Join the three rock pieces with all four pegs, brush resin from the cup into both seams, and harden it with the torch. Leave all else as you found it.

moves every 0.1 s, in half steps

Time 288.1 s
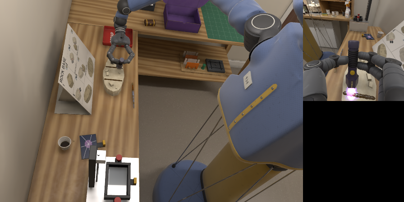C551 R512780528510541410401500489019t500477658i515519660m485520660e600673601

hold
hold
hold
hold
R497496497
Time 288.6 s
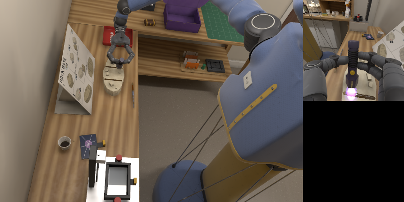C551 R512780528510541410401500489019t500477658i515519660m485520660e600673601

R490496497
R488496498
R490496497
R495496498
hold
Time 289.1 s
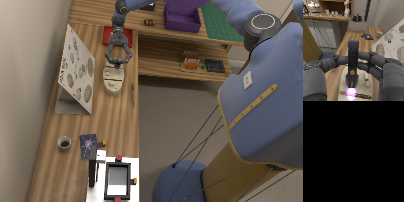C551 R509780528510541410401500489019t500477658i515519660m485520660e598673600

hold
hold
hold
R480496498
R460496497
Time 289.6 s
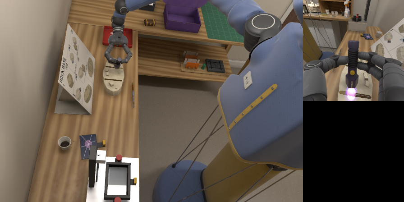C551 R507780528510541410401500489019t500477658i515519660m485520660e596674600

R455496495
R466496497
R483496496
hold
hold
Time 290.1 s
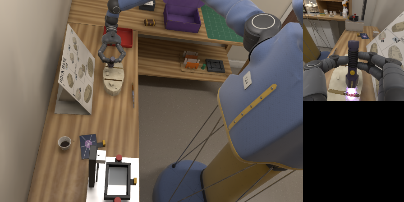C551 R499780528510541410401500489019t500477658i515519660m485520660e590676597

hold
hold
hold
hold
R502496499
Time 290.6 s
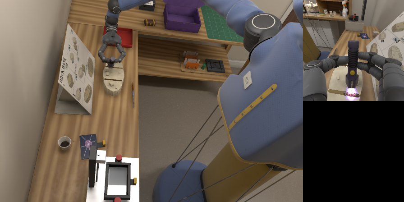C551 R499780527510541410401500489019t500477658i515519660m485520660e590676597

hold
hold
R503496497499498498500
hold
R501498497500500500500
